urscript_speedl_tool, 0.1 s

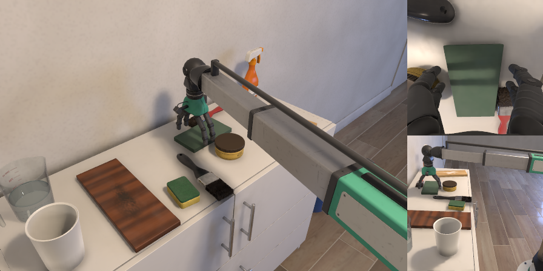R -27 672 1015, 0 100 0, -70 0 71, 125, tips 18 -71 146, 18 70 147, -18 70 147, -18 -70 147. Camera 708, 0 56 83, 100 0 0

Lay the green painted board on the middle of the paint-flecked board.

speedl(in_tool([0.000, -0.001, 0.056, 0.00, 0.00, 0.00]), a=5)
rq_move(1)
set_thumb([0.000, 0.000, 0.000])
set_index([0.000, 0.000, 0.000])
set_middle([0.000, 0.000, 0.000])
set_ring([0.000, 0.000, 0.000])
